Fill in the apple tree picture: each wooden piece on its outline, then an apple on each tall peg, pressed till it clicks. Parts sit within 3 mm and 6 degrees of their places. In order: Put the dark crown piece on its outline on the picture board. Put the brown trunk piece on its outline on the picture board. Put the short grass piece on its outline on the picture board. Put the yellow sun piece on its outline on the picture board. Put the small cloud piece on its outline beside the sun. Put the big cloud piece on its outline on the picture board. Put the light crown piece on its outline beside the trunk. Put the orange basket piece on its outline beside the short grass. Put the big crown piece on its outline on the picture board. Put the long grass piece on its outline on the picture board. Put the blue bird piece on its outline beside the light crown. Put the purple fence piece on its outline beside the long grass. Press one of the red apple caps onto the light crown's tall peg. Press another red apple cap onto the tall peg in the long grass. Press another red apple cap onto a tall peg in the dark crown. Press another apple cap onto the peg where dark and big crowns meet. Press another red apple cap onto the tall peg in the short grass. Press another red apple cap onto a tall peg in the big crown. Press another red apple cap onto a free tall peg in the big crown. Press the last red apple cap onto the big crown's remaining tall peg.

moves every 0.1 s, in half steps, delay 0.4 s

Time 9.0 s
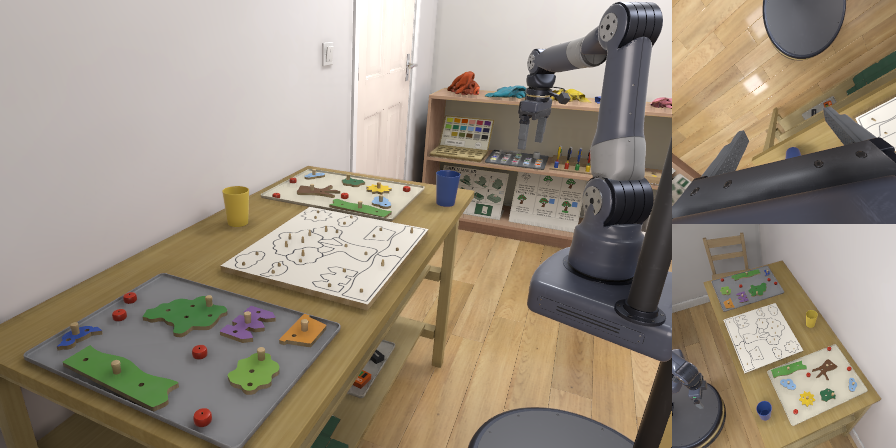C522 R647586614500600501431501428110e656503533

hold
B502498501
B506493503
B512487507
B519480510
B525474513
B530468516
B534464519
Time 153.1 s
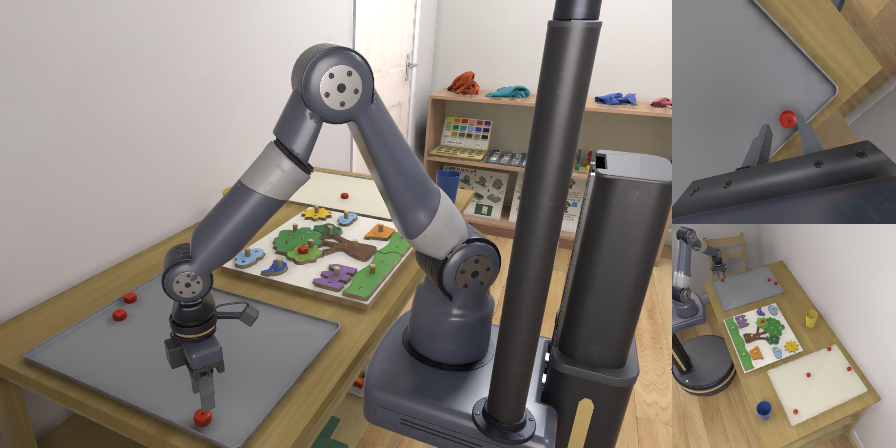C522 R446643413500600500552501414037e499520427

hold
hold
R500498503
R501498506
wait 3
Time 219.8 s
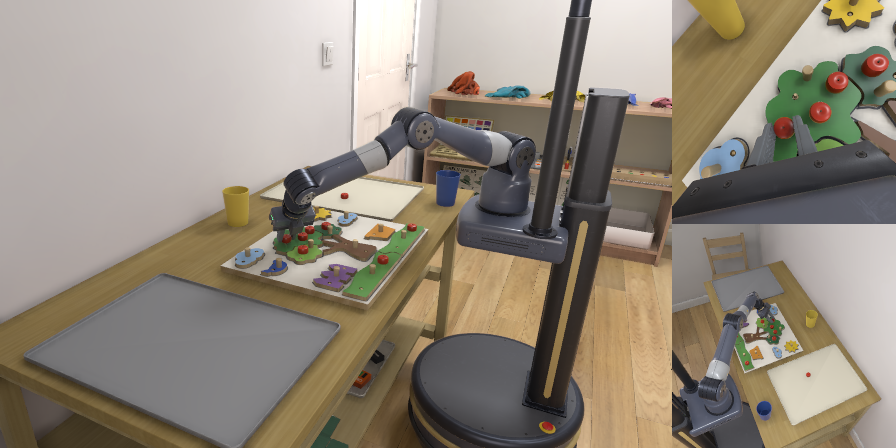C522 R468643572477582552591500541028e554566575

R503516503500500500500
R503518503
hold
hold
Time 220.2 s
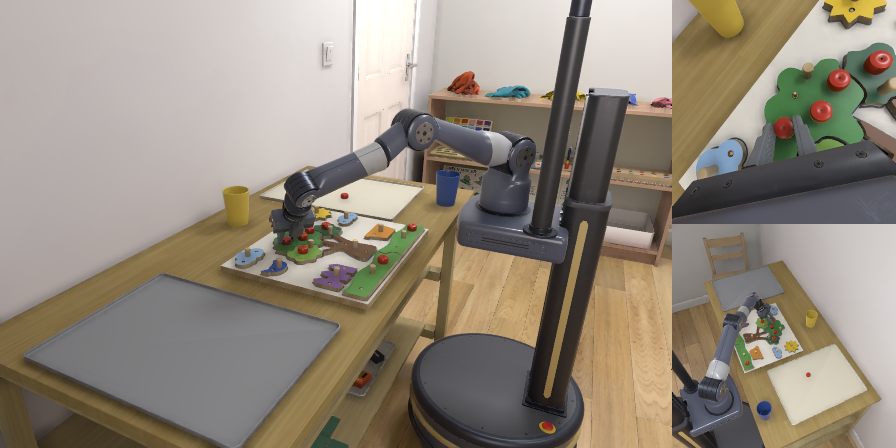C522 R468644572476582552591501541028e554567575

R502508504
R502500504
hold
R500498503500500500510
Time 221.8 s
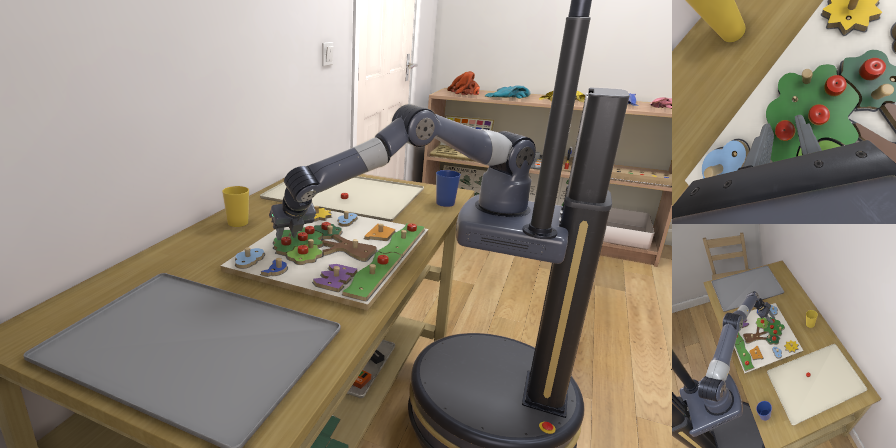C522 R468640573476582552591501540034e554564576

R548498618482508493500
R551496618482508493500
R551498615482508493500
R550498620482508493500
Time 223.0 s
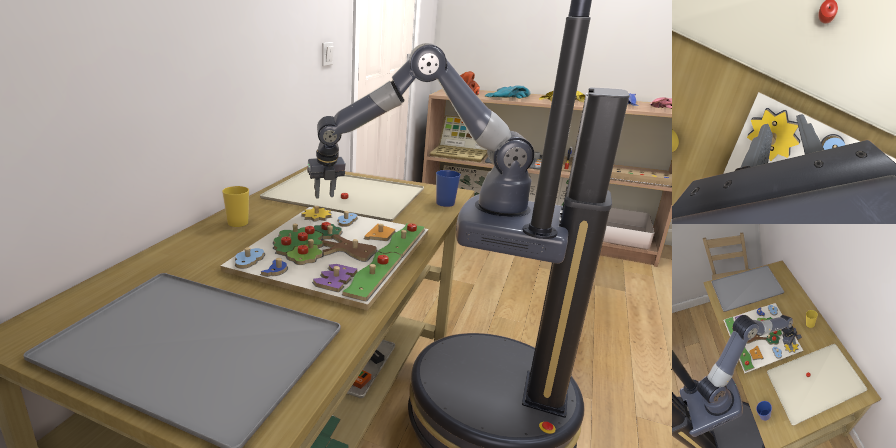C522 R496635641493597522597501525038e567529618

R544534602485508496500
R538540584487506497500
R523532552491504498500
R511520527
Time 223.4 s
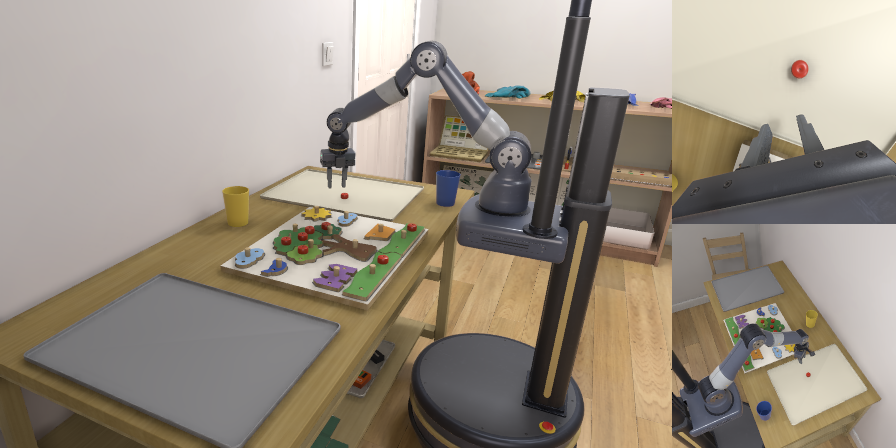C522 R507637669497600507598501519038e572529638

R505508509
R503500503
hold
hold
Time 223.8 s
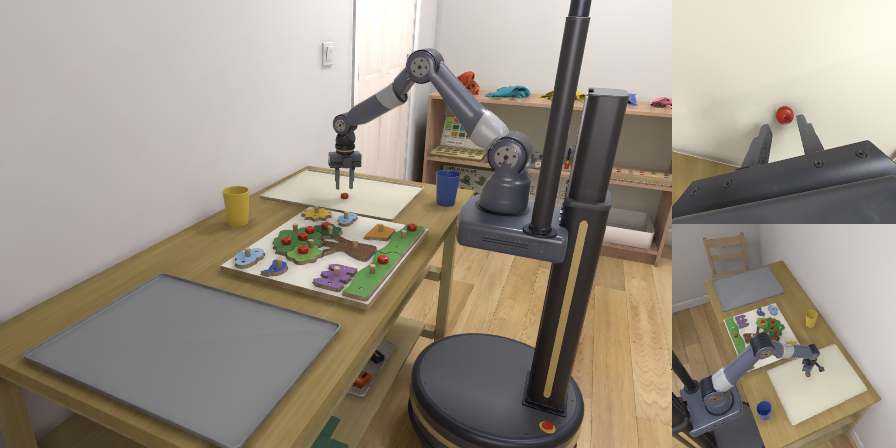C522 R513644682499600500599501515038e572534648

hold
hold
R501498498
hold
R501498498
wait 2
R503506497
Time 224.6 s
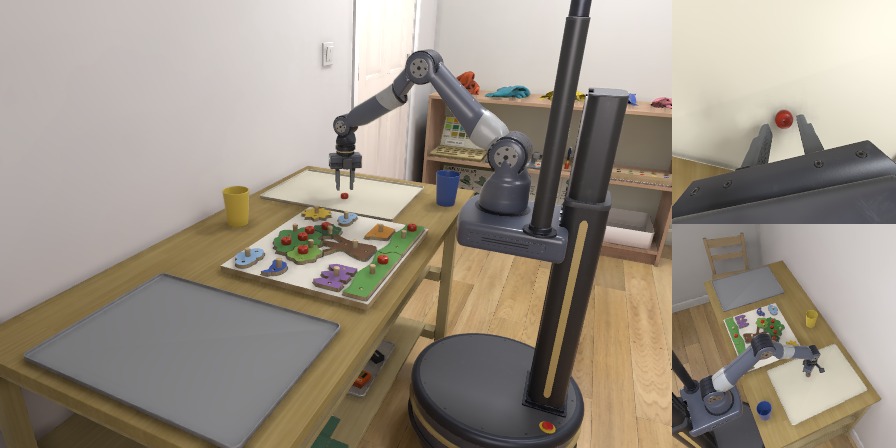C522 R513645683499600501599501515038e572535648

R503514497
R503522497
R501526498
R501524498
R503518500
R503510500
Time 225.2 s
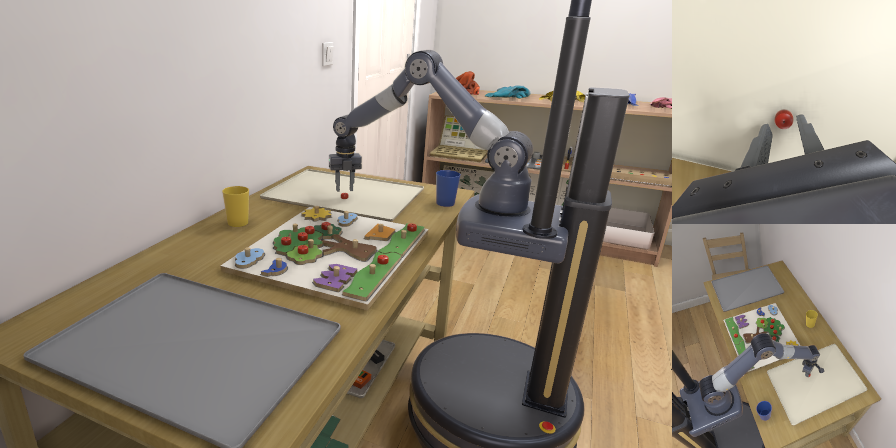C522 R513646682499600501599501515038e571535648

R503504500
hold
R503500500500500500462
hold
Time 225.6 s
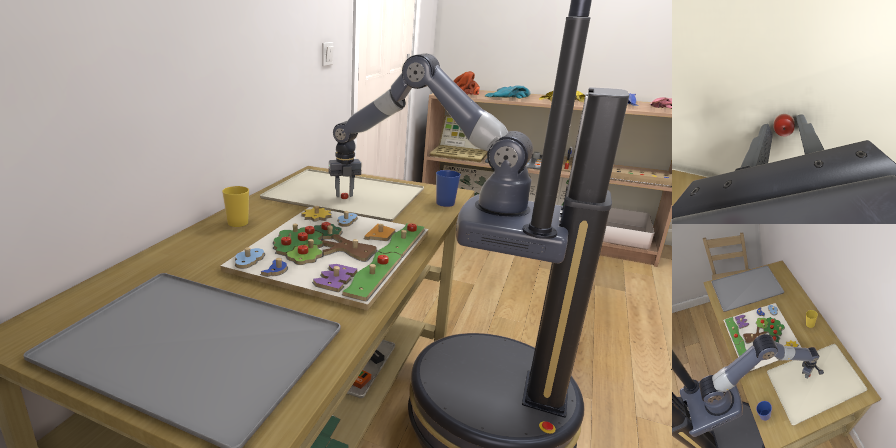C522 R513651682499600501599501515038e569538649

hold
hold
hold
hold
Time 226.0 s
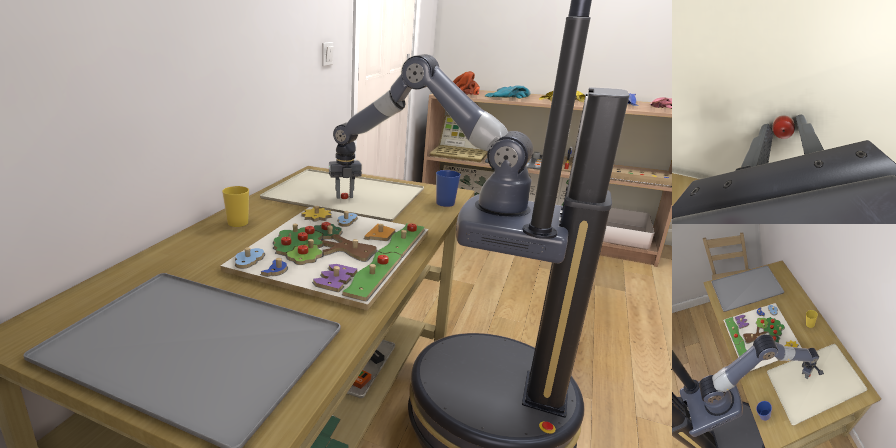C522 R513652682499600501599500515033e569538650

R501490498
R501482498
R500466497
R499452492
R490442471
R479444447
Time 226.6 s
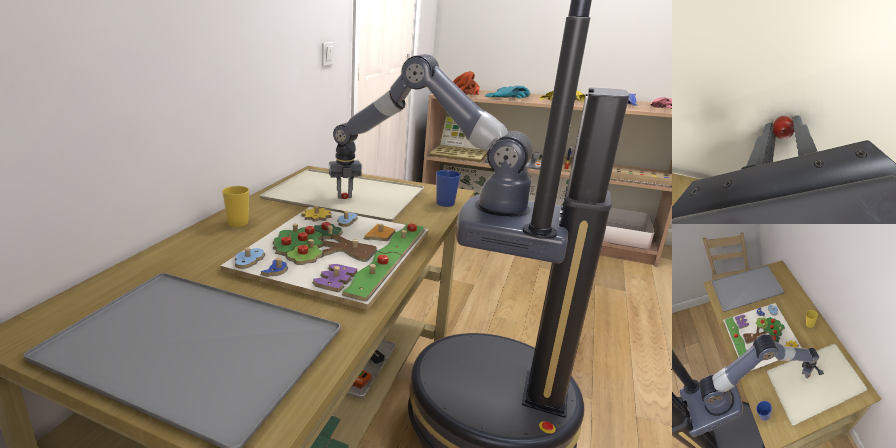C522 R513652682499600501599500515028e569538649

R466456418
R456470398
R452486387
R453494386
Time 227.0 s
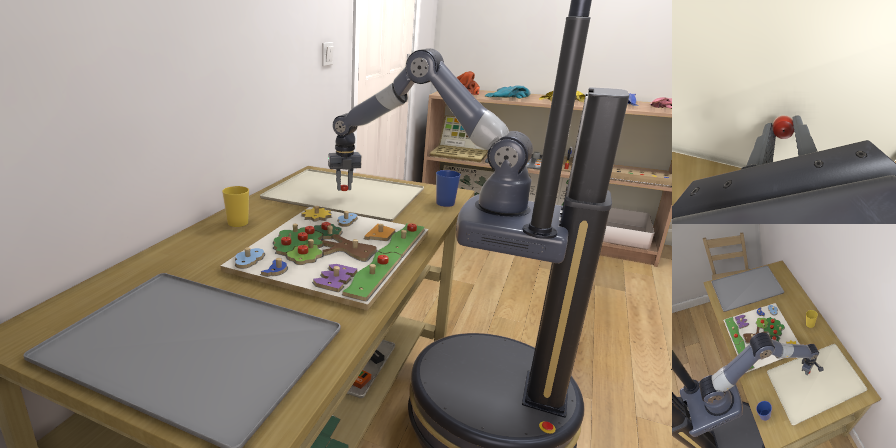C522 R512642679499600501599501515028e572533646

R453498386
R452498387
R452500384
R452498387
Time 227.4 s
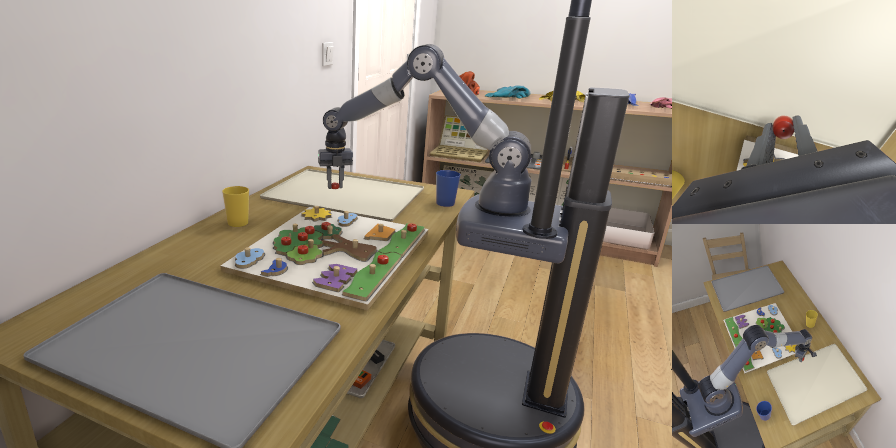C522 R502636659499600501599500515028e569530635

R451498386
R452498387
R452500384
R453500386
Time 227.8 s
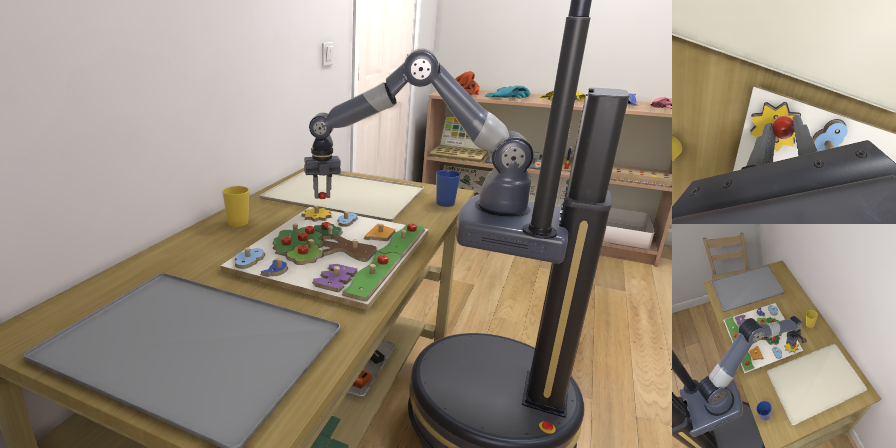C522 R492636634500600501599500515028e564533623

R456500392
R458504399
R469516427
R480526451
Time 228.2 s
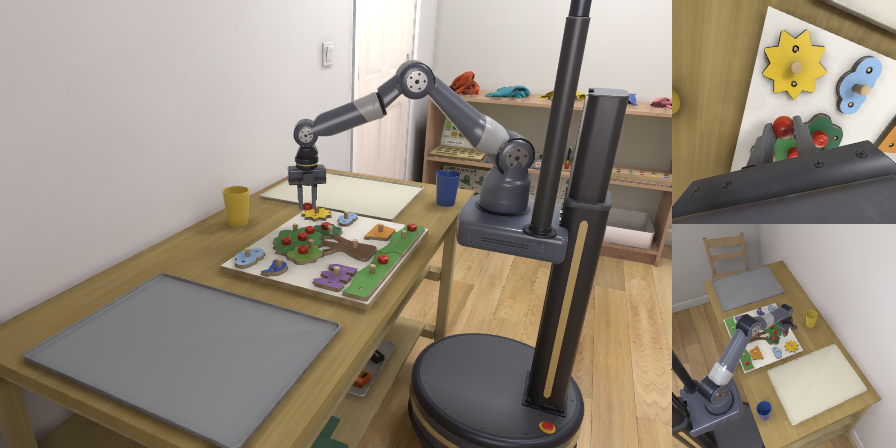C522 R480636608500600501599500515028e557541610

R492524475
R498516493
R500506500
R502500501
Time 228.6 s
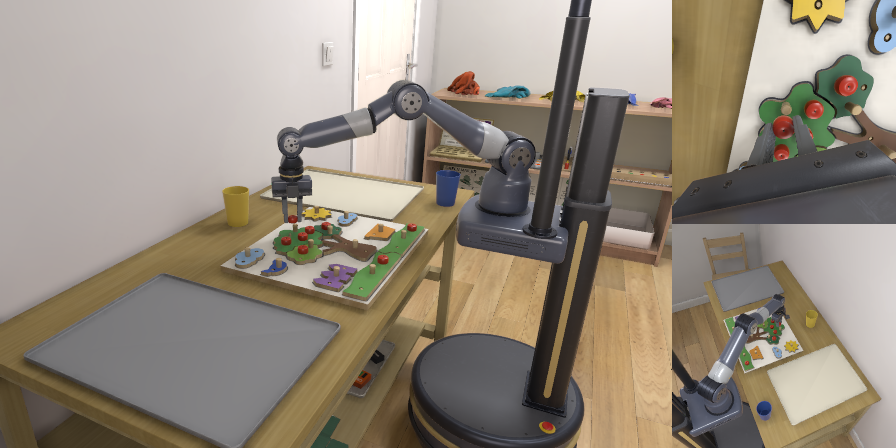C522 R471638587500600501599500515028e551553600

hold
hold
hold
hold
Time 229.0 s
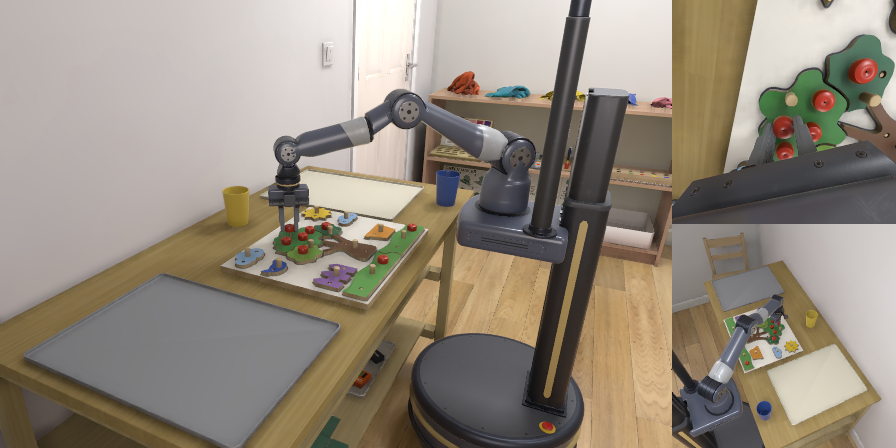C522 R470642584499600500599501515028e550557598

hold
R503498503
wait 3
R504500501
R504502501
R503506500
R503508500
R503510500
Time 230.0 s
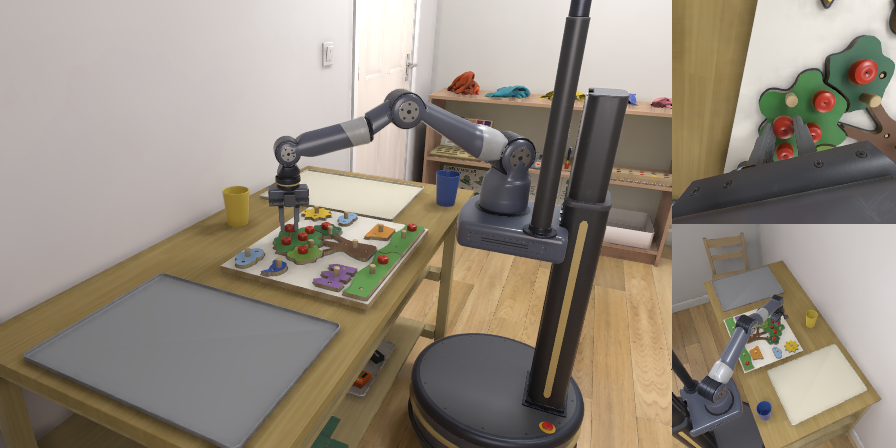C522 R470642584499600500599501515028e550557598

R502510501
R502510501
R503510503
R503508503
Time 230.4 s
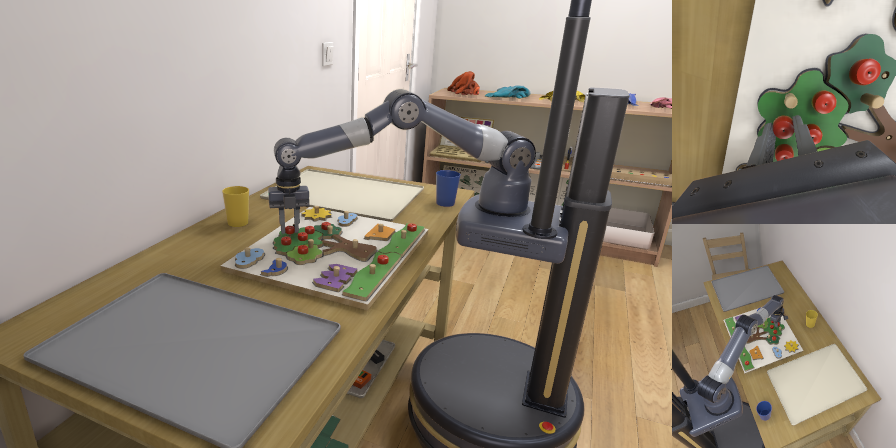C522 R470644584499600500599501515028e550558598

R503510503
R503512503
hold
hold
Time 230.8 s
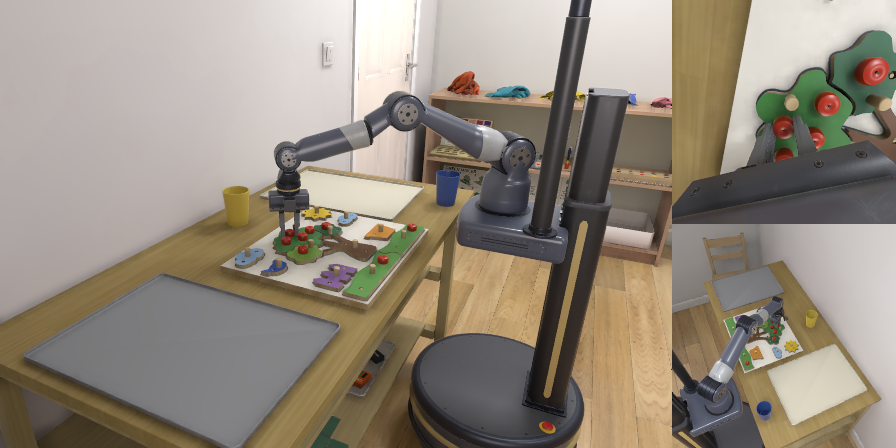C522 R470646584499600500599501515028e549559598

R503504503
R503500503
hold
R503500503500500500510
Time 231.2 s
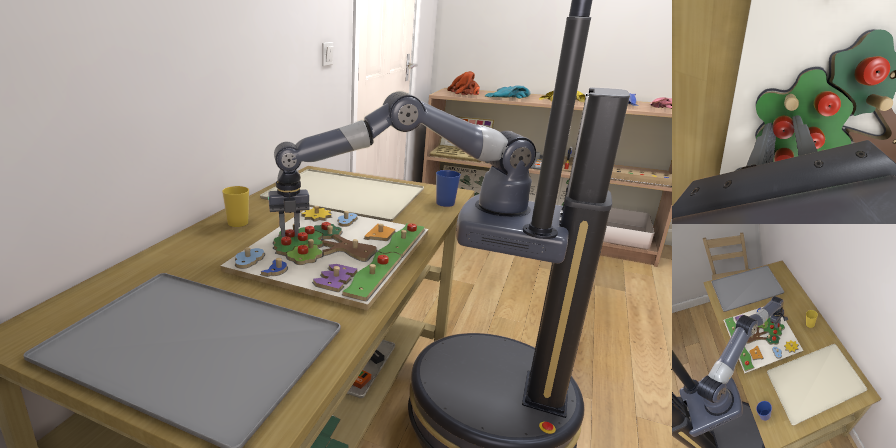C522 R470646584499600500599501515028e549559598

R503500503500500500506
hold
hold
R502494501
R502486501
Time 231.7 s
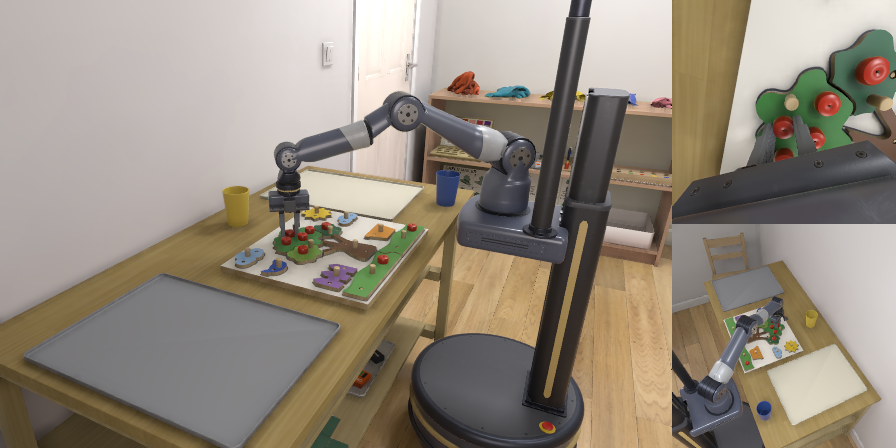C522 R470646584499600500599501515032e549559598

R502474501
R503446500
R503420500500500500540
R503406500500500500540
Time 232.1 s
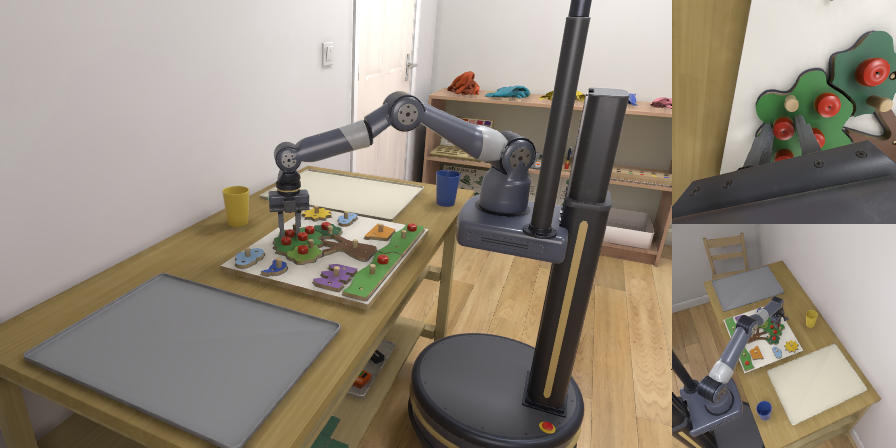C522 R470646584499600500599501515034e549559598

R502402501500500500540
R502404501
R503410503
R504438501
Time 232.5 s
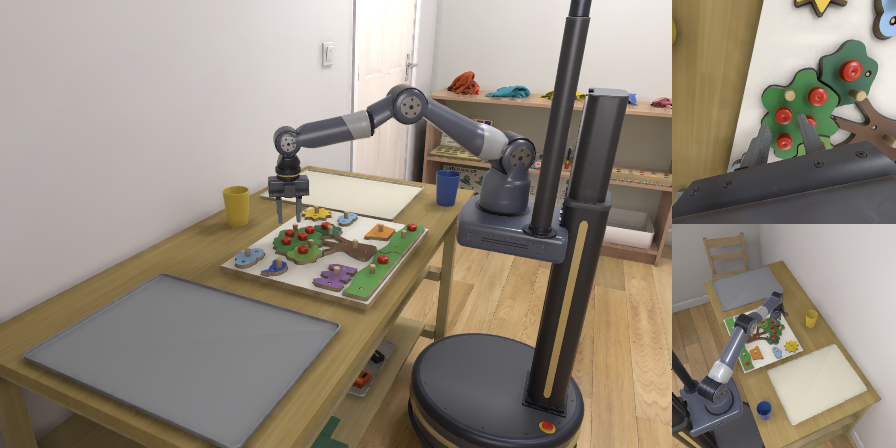C522 R470630584499600500599501515049e552553598

R503464500
R502484501
hold
hold
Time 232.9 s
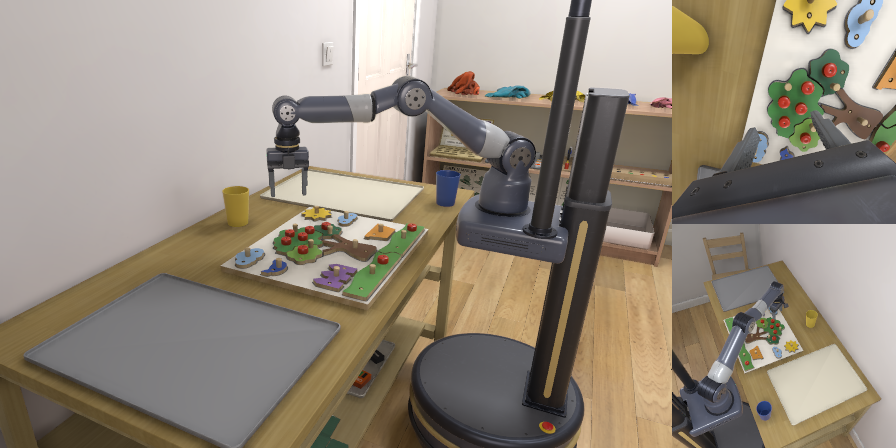C522 R470613584499600500599501515080e554549599

R503498500
hold
hold
hold
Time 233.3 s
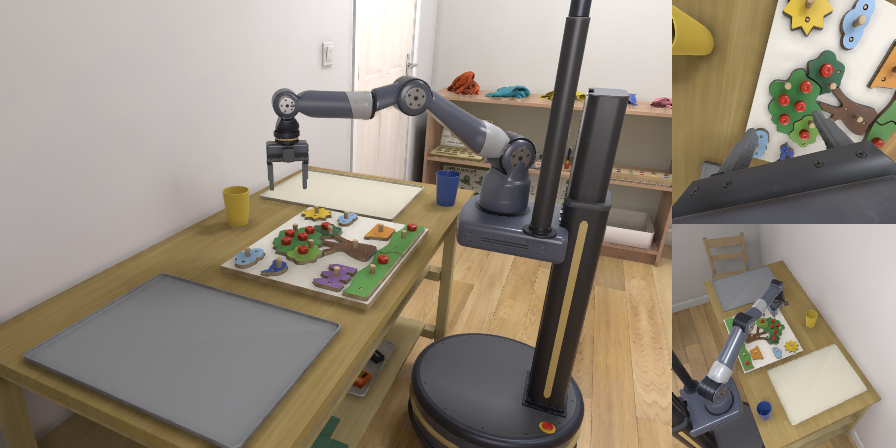C522 R470610584499600500599501515080e554549599

hold
hold
hold
hold
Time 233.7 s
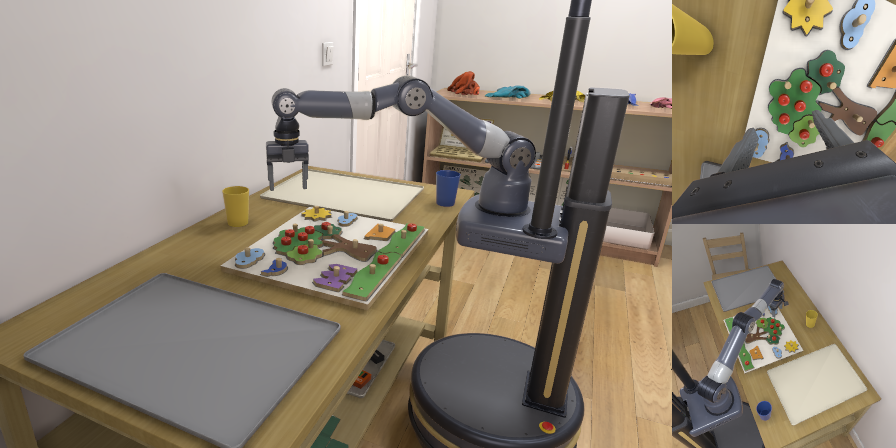C522 R470610584499600500599501515080e554549599

hold
hold
hold
hold
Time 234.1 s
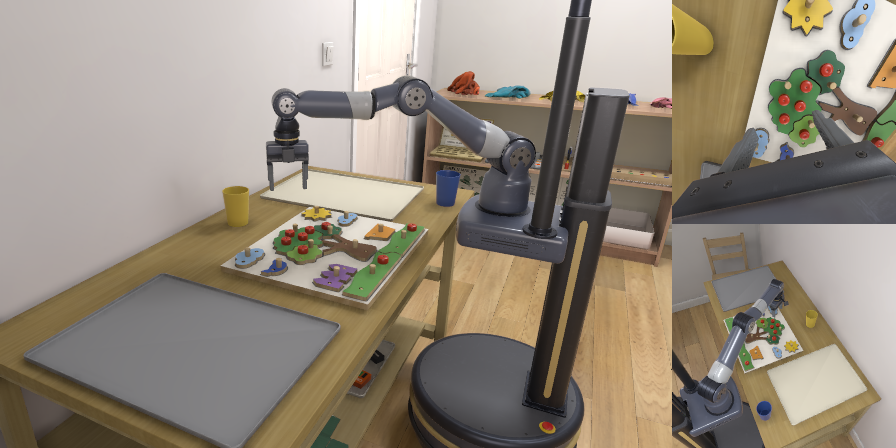C522 R470610584499600500599501515080e554549599

done
